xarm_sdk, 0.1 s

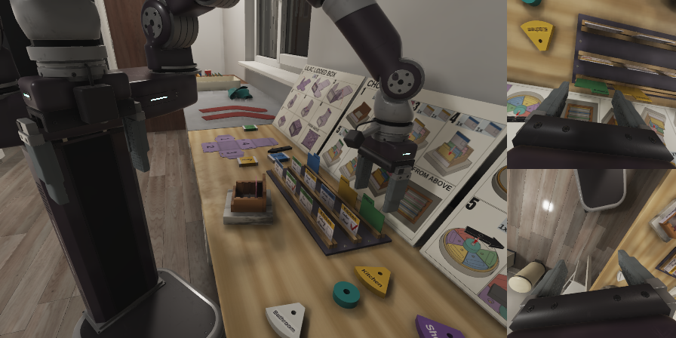R 322 -137 979, 0 0 -100, 0 100 0, 94. L 568 264 851, 0 0 -100, -81 59 0, 80. Base. Camera 665 -261 1140, -55 71 -44, 79 62 0
right.set_servo_cartesian([322.3, -136.8, 978.8, -180.0, -0.1, -180.0])
right.set_gripper_position(850)
left.set_servo_cartesian([568.0, 264.3, 850.9, 179.8, 0.0, -126.3])
left.set_gripper_position(725)
base.move(0.0, 0.0, 0.0)

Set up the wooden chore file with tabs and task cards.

right.set_servo_cartesian([322.4, -137.0, 978.7, -180.0, -0.1, -180.0])
left.set_servo_cartesian([567.3, 263.5, 835.3, 179.8, 0.0, -126.3])
